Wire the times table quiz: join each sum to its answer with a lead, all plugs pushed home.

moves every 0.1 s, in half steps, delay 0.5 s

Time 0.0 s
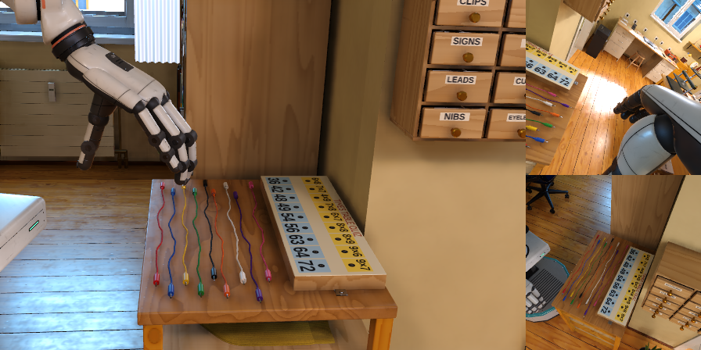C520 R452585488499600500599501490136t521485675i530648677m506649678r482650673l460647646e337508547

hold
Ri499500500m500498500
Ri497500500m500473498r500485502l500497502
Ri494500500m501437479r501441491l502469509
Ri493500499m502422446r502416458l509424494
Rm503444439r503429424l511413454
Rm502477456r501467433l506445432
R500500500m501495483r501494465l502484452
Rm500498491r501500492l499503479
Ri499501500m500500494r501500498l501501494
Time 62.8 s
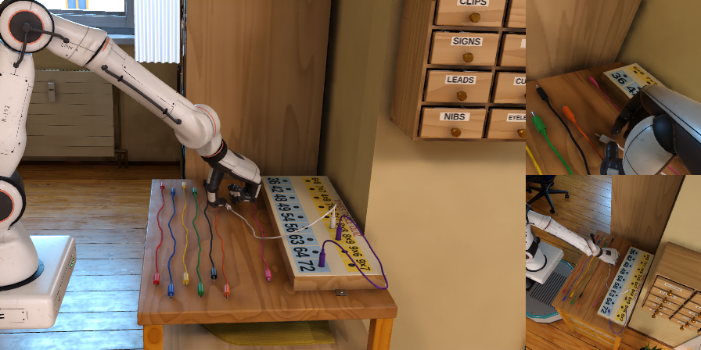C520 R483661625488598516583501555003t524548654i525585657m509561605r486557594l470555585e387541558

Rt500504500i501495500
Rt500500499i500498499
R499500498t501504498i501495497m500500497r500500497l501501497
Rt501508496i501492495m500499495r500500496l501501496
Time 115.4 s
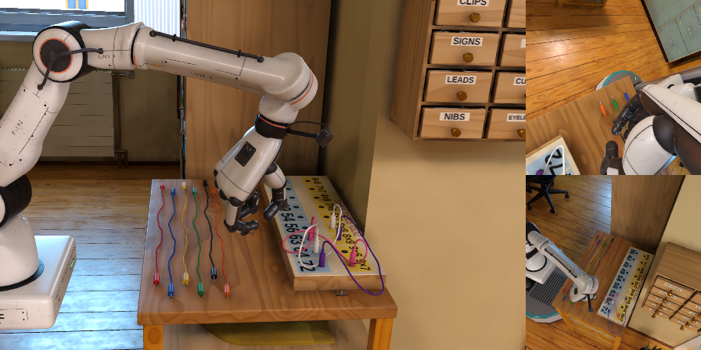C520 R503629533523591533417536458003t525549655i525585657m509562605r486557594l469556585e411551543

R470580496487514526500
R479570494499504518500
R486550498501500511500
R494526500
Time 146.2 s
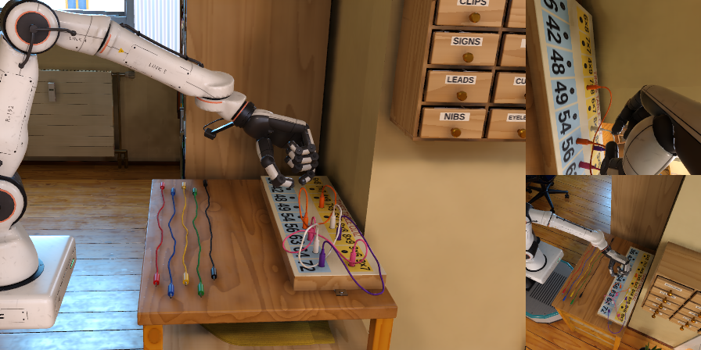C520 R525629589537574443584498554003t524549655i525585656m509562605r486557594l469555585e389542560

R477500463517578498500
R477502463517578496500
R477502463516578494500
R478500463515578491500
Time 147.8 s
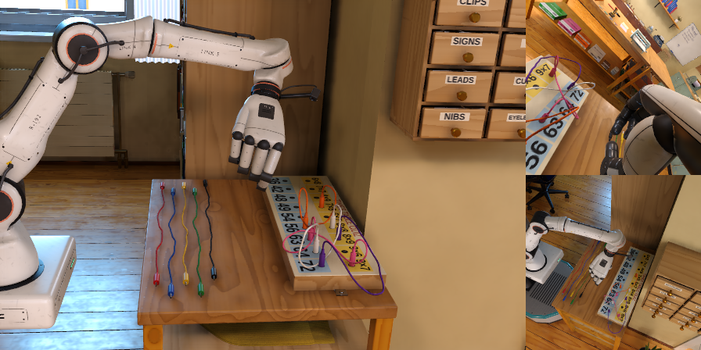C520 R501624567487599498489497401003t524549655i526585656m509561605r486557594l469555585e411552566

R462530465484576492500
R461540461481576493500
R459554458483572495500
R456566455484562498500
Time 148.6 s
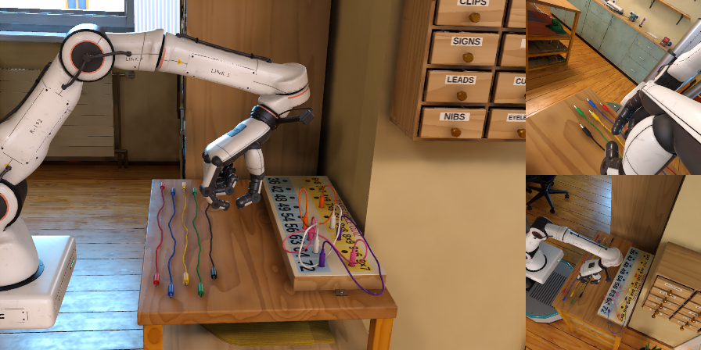C520 R488633554502599484407495463003t524549655i526585656m509561605r486557594l469555585e416554561

R495522495500500500500
hold
R498498499
hold
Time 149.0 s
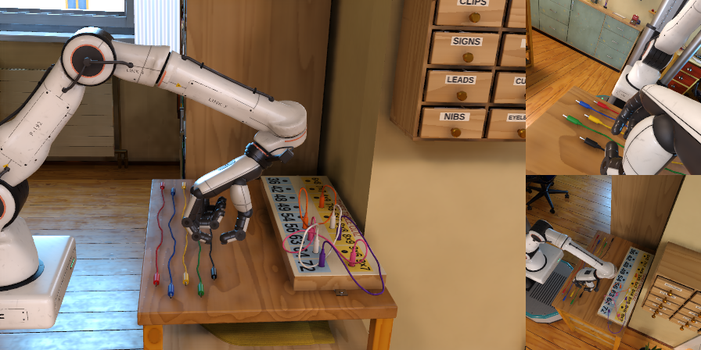C520 R480650546498597477401495487003t524549655i525585656m509561605r486557594l469555585e418555557

hold
R500500492
R502504484
R501510480502502501500
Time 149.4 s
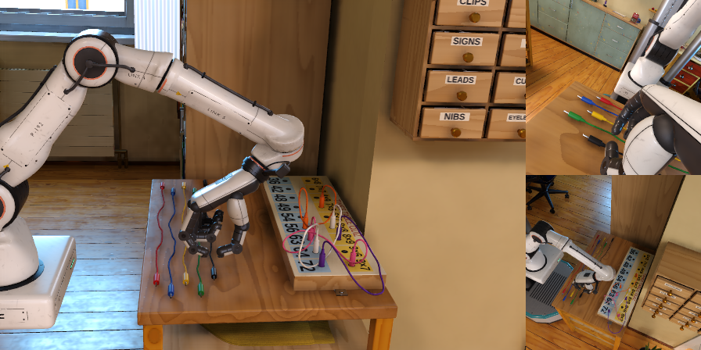C520 R480655545497597477401494488003t524549655i526585656m509561605r486557594l469555585e419556556

R501516482
R500520485501502498500
R500520492
R499518496
R498516499
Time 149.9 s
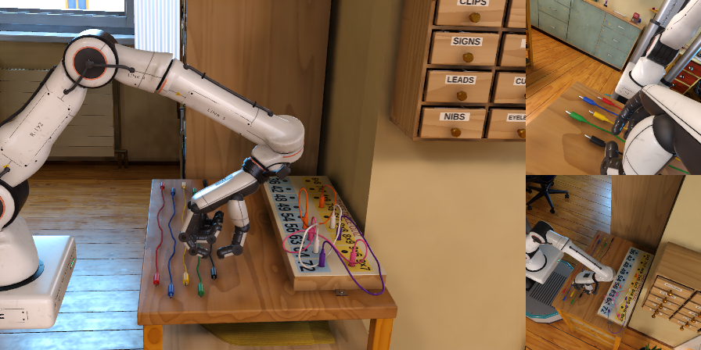C520 R480656544497597477401494487003t524549655i525585656m509561605r486557594l469555585e420556556

R498510499
R498504499t500503500i500497500
Rt500505500i500495500
hold
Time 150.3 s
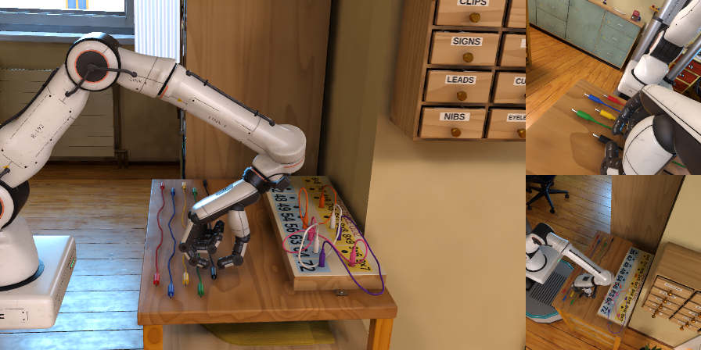C520 R480660541497598478401495489003t524549655i525585656m509561605r486557594l469555585e421557555

Rt500503500i501495500
Rt500499500i500498499
Rt501503498i501495497m500501497r500500497l501501497
Rt501507496i501492495m500499495r500500496l501501496
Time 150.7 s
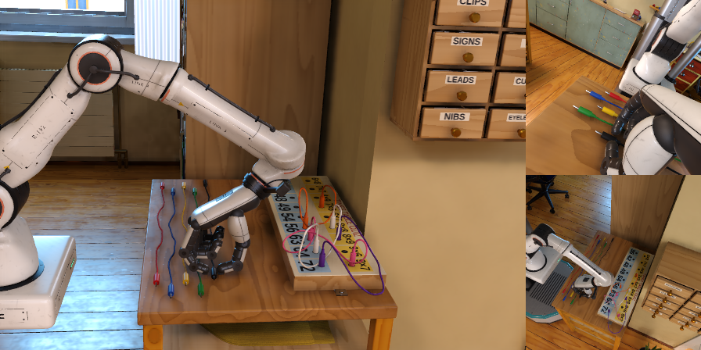C520 R480663541498598478401495489002t524549654i525585657m509561605r486557594l469555585e422558555

Rt501509495i502491495m500500495r500500496
R498500499t501510496i502491496m500500495r500500496l501501496
Rm500500495r500500496
R498500499m500500496r500501496l501501497
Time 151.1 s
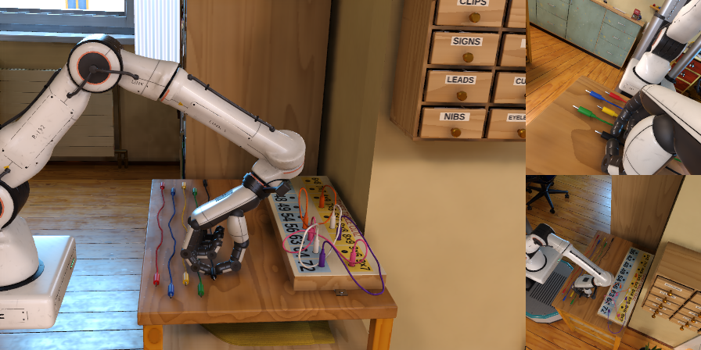C520 R480663541498598478401495489000t524553655i526581657m509561605r486557594l469555585e422558555

Rm500500496r500501496l500501497
Rm500500496r500501496l500501497
hold
Rm500501496r500501496l500501497
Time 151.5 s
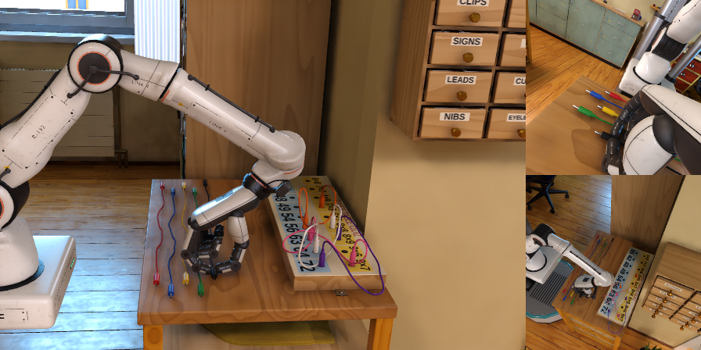C520 R480663541498598478401495489000t525553653i526579656m509562599r486557589l470556580e422558555

hold
hold
R498482499t502511495i502489495m500502499r499502498l500501499
R502458501502498501500t502512494i502489494
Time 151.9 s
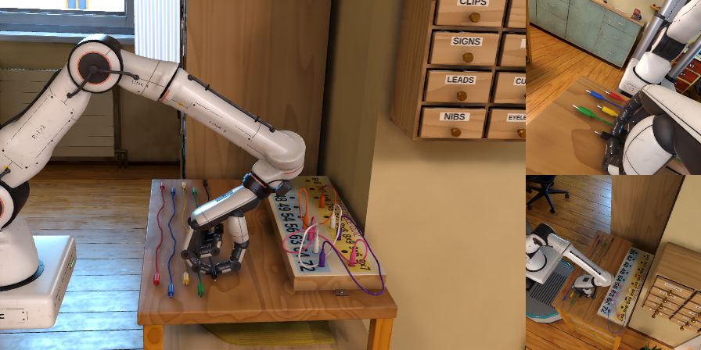C520 R480663541498598478401495489000t525554654i527579656m509562594r486558584l470558576e422558555

R509436506504486501500t502513494i502488494m500501499r499502499
R517426515508472502500
R524422521512458503500
R526428521515448504500
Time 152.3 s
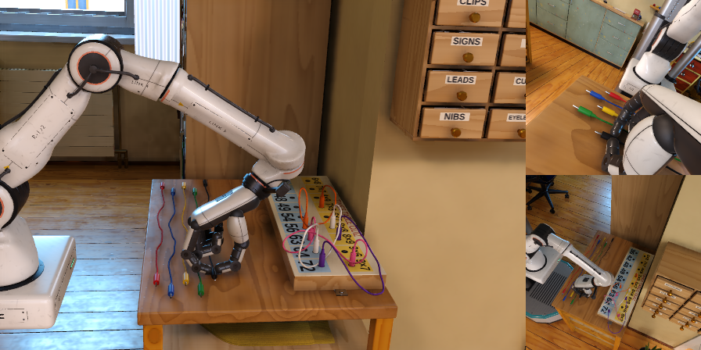C520 R480663541498598478401495489000t525554654i527579656m509563590r486559581l469559573e422558555

R524438519517442506500
R523446516516440510500
R521452514515436512500
R519458513513436514500
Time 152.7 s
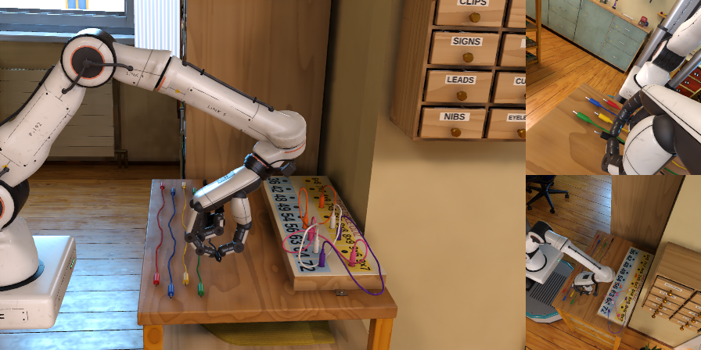C520 R482651543499598482403495478000t525554654i528579656m509564589r486561580l469560572e418555555

R519462513511438513500
R521466514511438515500
R521470516508436517500
R522474518506438516500
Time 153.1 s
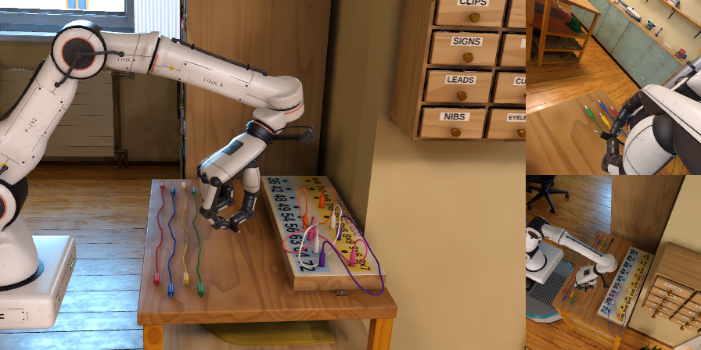C520 R488637547499600495420496440000t525554654i528579656m509564589r485561580l469560572e413552558

R524476521504436517500
R523480523501436519500
R525482525499436518500
R524486527497438518500
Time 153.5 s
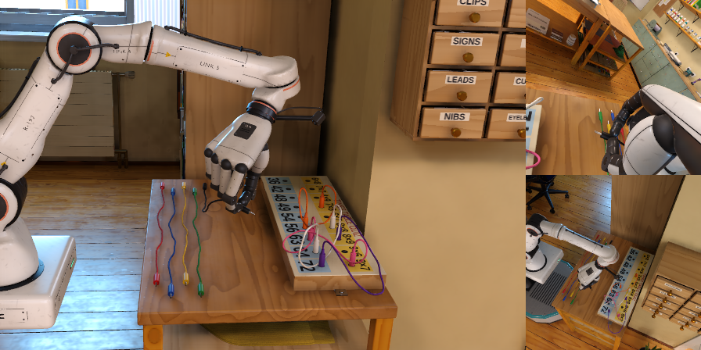C520 R492629551487599502459496409000t525554654i528579656m509564589r485561580l469560572e410550560

R526488527495438517500
R525492529494436515500
R525494531492438514500
R524496533491438512500
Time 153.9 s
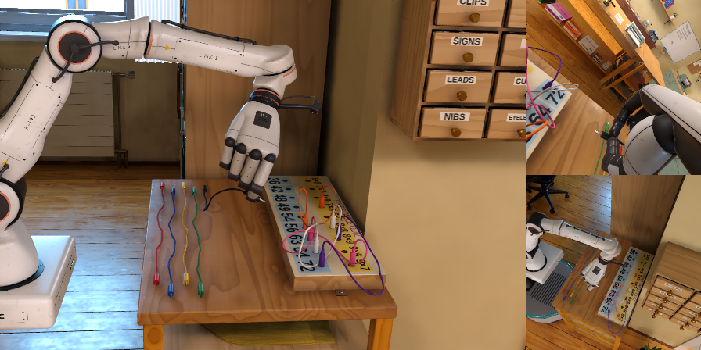C520 R497624555472596495506497400000t525554654i528579656m509564589r485561580l469560572e409550562

R524500533489438512500
R524502535487438509500
R529502539486438507500
R531500541484438504500
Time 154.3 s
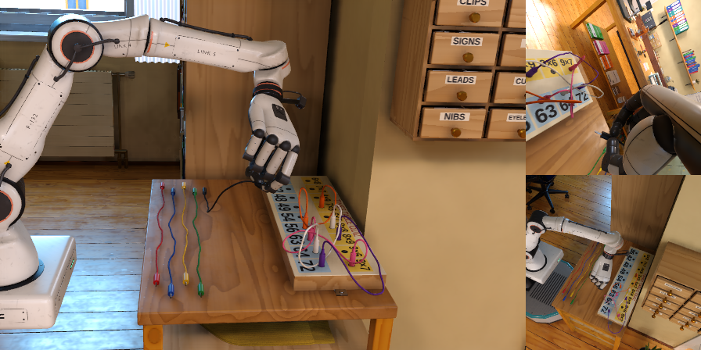C520 R502621560464590476552498415000t525554654i528579656m509564589r485561580l469560572e408550565

R535502546484438504500t503513494
R541504550485440502500
R548512556486446498500
R551526559488454497500
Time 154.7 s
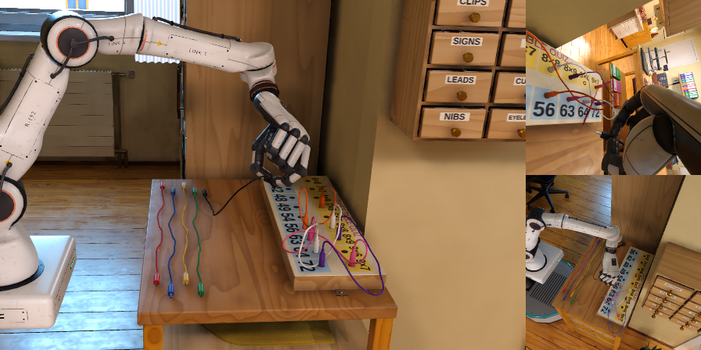C520 R509621567471583452586500448000t525554654i528579656m509564589r485561580l469560572e404549567

R545556549495472497500
R533582533501490498500
R520594520
R508586510
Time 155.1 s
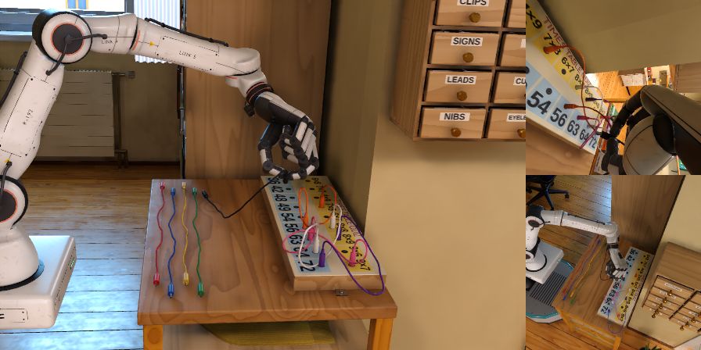C520 R518621576494574433600501492000t525554654i528579656m509564589r485561580l469560572e401547569

R499568502
R498546499
R499522498
hold
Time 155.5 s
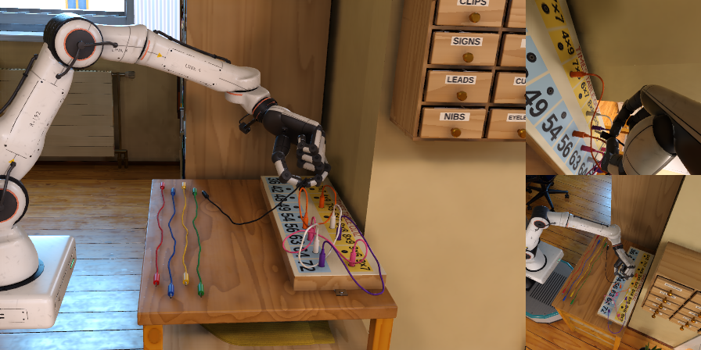C520 R529632587509569428599501514000t526554654i528579656m509564589r485561580l469560572e407552574

R497504497
hold
hold
hold
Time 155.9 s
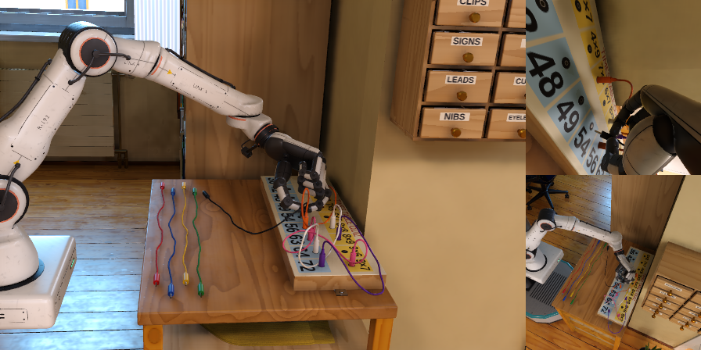C520 R530646589510569428599500514000t525554654i528579656m509564589r485561580l469560572e411555577

hold
R496504499500500500500
hold
R498500499
